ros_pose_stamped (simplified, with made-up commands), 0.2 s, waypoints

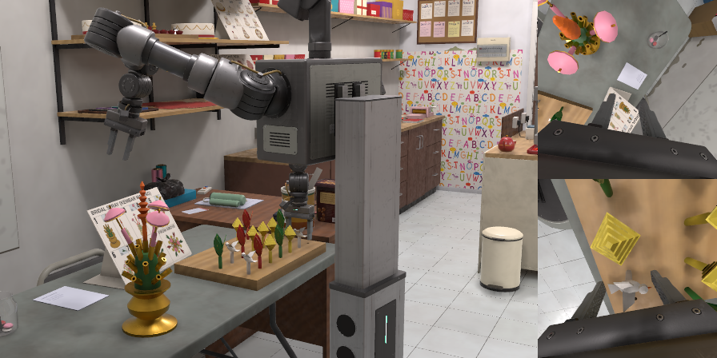R 466 -410 89, 0 0 -100, 99 17 0, 79. L 535 344 496, 28 16 -95, 81 50 32, 41. Base. Camera -1040 1420 769, 66 -73 -19, -74 -67 -2
right_pose: {position: {x: 0.4657, y: -0.4098, z: 0.0886}, orientation: {x: -0.644, y: -0.765, z: 0.000, w: 0.002}}
right_gripper: {position: 0.0786}
left_pose: {position: {x: 0.5347, y: 0.3435, z: 0.4956}, orientation: {x: 0.481, y: 0.862, z: 0.140, w: 0.082}}
left_gripper: {position: 0.0409}
base: {forward: 0.0000, left: 0.0000, turn_left: 0.000}

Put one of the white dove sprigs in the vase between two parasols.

right_pose: {position: {x: 0.4648, y: -0.4099, z: 0.0884}, orientation: {x: -0.644, y: -0.765, z: 0.000, w: 0.002}}
right_gripper: {position: 0.0386}
left_pose: {position: {x: 0.5346, y: 0.3438, z: 0.4956}, orientation: {x: 0.481, y: 0.862, z: 0.140, w: 0.082}}
